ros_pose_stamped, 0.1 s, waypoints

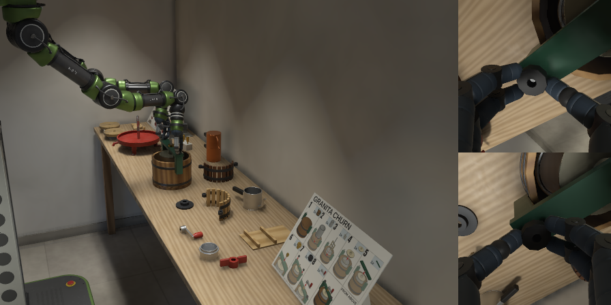R 669 -109 1011, 7 14 -99, 42 90 16, 20, tips 0 -19 144, 12 18 146, -12 18 146. L 666 108 1010, 11 11 -99, -70 -69 -16, 20, tips 0 18 144, 12 -20 146, -12 -18 146. Base. Camera 31 -2092 1753, 39 86 -34, 91 -41 2
right_pose: {position: {x: 0.6689, y: -0.1093, z: 1.0107}, orientation: {x: 0.215, y: 0.973, z: 0.076, w: 0.019}}
right_gripper: {position: 0.0196}
right_thumb: {thumb_x: 0.0000, thumb_y: -0.0187, thumb_z: 0.1445}
right_index: {index_x: 0.0115, index_y: 0.0181, index_z: 0.1462}
right_middle: {middle_x: -0.0115, middle_y: 0.0179, middle_z: 0.1460}
left_pose: {position: {x: 0.6659, y: 0.1083, z: 1.0101}, orientation: {x: -0.920, y: 0.384, z: -0.032, w: 0.074}}
left_gripper: {position: 0.0199}
left_thumb: {thumb_x: 0.0000, thumb_y: 0.0181, thumb_z: 0.1443}
left_index: {index_x: 0.0115, index_y: -0.0201, index_z: 0.1461}
left_middle: {middle_x: -0.0115, middle_y: -0.0175, middle_z: 0.1460}
base: {forward: 0.0000, left: 0.0000, turn_left: 0.000}

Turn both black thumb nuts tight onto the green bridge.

right_pose: {position: {x: 0.6675, y: -0.1100, z: 1.0116}, orientation: {x: 0.446, y: 0.892, z: 0.066, w: 0.030}}
right_gripper: {position: 0.0051}
right_thumb: {thumb_x: 0.0000, thumb_y: -0.0059, thumb_z: 0.1397}
right_index: {index_x: 0.0115, index_y: 0.0075, index_z: 0.1424}
right_middle: {middle_x: -0.0115, middle_y: 0.0084, middle_z: 0.1429}
left_pose: {position: {x: 0.6652, y: 0.1067, z: 1.0109}, orientation: {x: -0.795, y: 0.603, z: -0.043, w: 0.056}}
left_gripper: {position: 0.0056}
left_thumb: {thumb_x: 0.0000, thumb_y: 0.0061, thumb_z: 0.1392}
left_index: {index_x: 0.0115, index_y: -0.0095, index_z: 0.1431}
left_middle: {middle_x: -0.0115, middle_y: -0.0096, middle_z: 0.1427}
base: {forward: 0.0004, left: -0.0002, turn_left: 0.000}
